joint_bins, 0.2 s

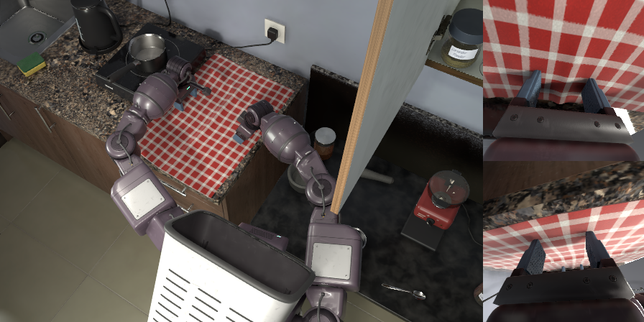R joints 152 9 -87 46 114 -67 -21, 753 323 930, 2 41 -91, -100 4 0, 70. L joints 110 99 -55 72 -85 97 -90, 768 594 923, 0 1 -100, -100 4 0, 71. Torso joints 23. Camera -91 -282 2383, 43 32 -85, 54 -84 -5

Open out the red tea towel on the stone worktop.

128 129 128 130 127 129 129 163 128 129 128 129 128 128 128 164 128
